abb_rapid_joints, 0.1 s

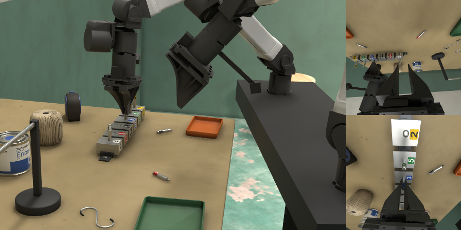R joints 26 50 59 64 83 -50, 489 -101 55, 4 17 -99, -97 24 0, 7. L joints 40 -3 120 28 109 26, 359 98 145, 63 -9 -77, 14 99 0, 24. Camera 419 1121 461, -4 -95 -32, -100 2 4
T_ROB_R: MoveAbsJ [26.2,50.2,59.2,64.2,82.5,-49.5], vmax, fine, tool0;
T_ROB_R: g_MoveTo 6.6;
T_ROB_L: MoveAbsJ [40.2,-2.5,119.7,28.0,109.4,25.8], vmax, fine, tool0;
T_ROB_L: g_MoveTo 23.7;

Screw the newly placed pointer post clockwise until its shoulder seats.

T_ROB_R: MoveAbsJ [25.7,50.3,59.0,61.7,85.9,-24.9], vmax, fine, tool0;
T_ROB_R: g_MoveTo 0.0;
